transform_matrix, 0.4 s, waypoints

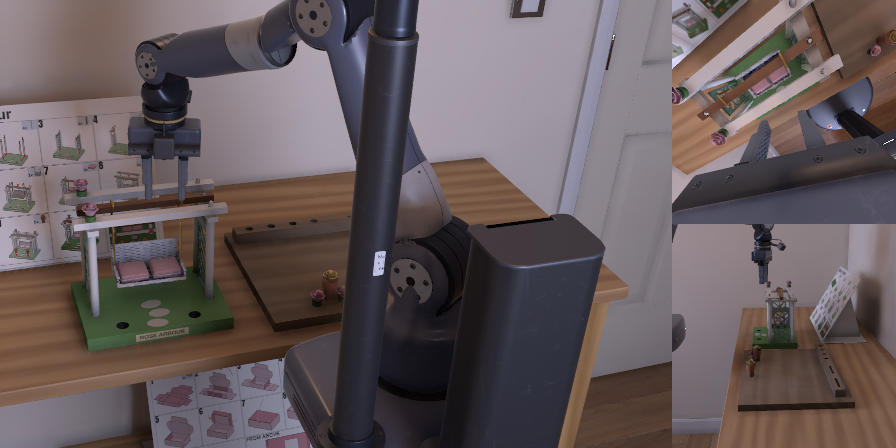R 465 280 258, -1 1 -100, -25 -97 0, 41. Base. Camera -956 584 1021, 80 -34 -49, -35 -93 8
matrix: 0.967 -0.254 -0.007 0.465 -0.254 -0.967 0.005 0.280 -0.008 -0.003 -1.000 0.258; gripper: 0.041
base: 0.000 0.000 0.000

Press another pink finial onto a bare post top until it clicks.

matrix: 0.854 -0.520 -0.005 0.440 -0.520 -0.854 0.004 0.133 -0.006 -0.001 -1.000 0.231
